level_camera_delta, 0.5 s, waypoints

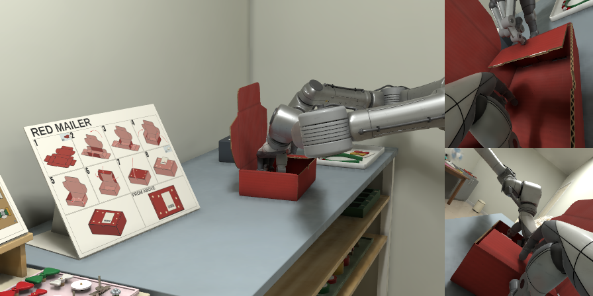R 203 428 1891, -17 87 -46, -31 -49 -81, 21, tips 15 24 122, 17 75 122, 7 47 80, -11 43 71. L 145 482 1759, -1 100 1, 33 1 -95, 59, tips 10 2 133, 15 -99 135, 7 -47 78, -11 -43 70. Camera 1259, 0 21 98, 100 0 0

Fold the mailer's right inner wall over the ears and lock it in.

R497516495539500486502t500500500i499505501m501500500r500500501 L501520496500499499496t500496501i500499500m500500500r500500501
